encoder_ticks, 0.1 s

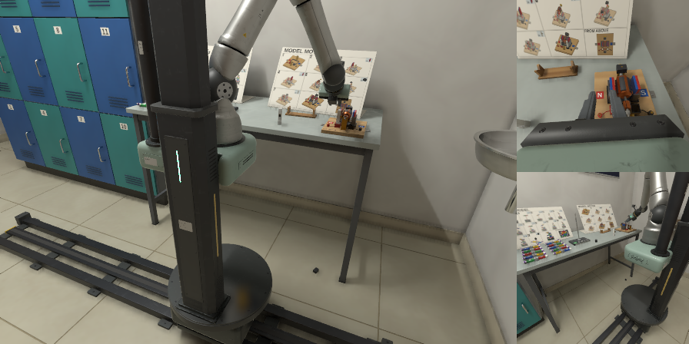R joints 38 26 -10 126 -73 -43 -143, 491 -292 878, 80 2 -60, 2 -100 0, 25. Torso joints 433. Base. Camera -733 -447 1141, 83 33 -44, 38 -92 2
2486,2341,1932,3481,1214,1564,419,25,433,0,0,2048

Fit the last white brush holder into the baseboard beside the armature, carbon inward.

2445,2292,1943,3537,1213,1608,418,29,433,0,0,2048
